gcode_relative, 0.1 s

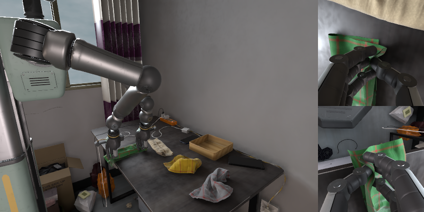R 300 51 760, -4 34 -94, -11 93 34, 0, tips 0 -5 145, 23 -3 145, 0 10 149, -23 -3 145. L 482 66 761, -3 34 -94, 10 -93 -34, 0, tips 0 8 145, 23 0 145, 0 -8 149, -23 4 145. Base. Camera 146 -873 1255, 43 87 -23, 89 -45 -4

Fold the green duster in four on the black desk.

T1 G91 G1 X-0.3 Y1.3 Z2.9
T2 G91 G1 X-0.6 Y0.7 Z3.2
